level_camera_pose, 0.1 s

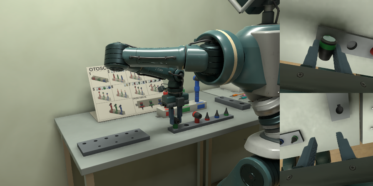R 506 295 1283, 1 100 0, 89 -1 45, 40. L 138 400 1053, 0 100 0, 89 0 46, 27. Base. Camera 1248, -1 24 97, 100 5 0
R626574571501600500589499545040 L534600513500600500589500546027 B500500500

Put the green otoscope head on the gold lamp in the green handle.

L535598513500600500589500545000
